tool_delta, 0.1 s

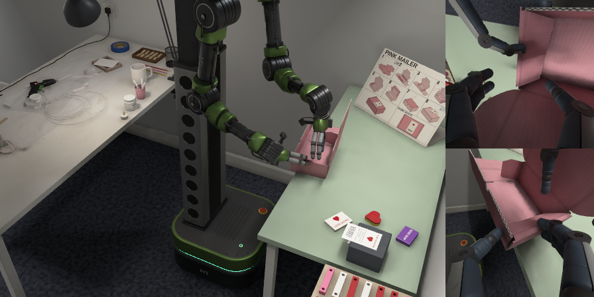R 292 1192 1505, 74 54 39, 62 -35 -70, 58, tips 0 -36 145, 12 36 146, -12 43 146. L 372 1141 1483, -2 93 -36, 38 34 86, 86, tips 0 52 146, 12 -51 147, -12 -50 147. Base. Camera 2052, 0 60 80, 100 0 0

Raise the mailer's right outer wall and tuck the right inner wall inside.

R494498505502499502485t500501500i500497500m500495501 L498496502499500501501t500500500i500500500m500500500 B500500500
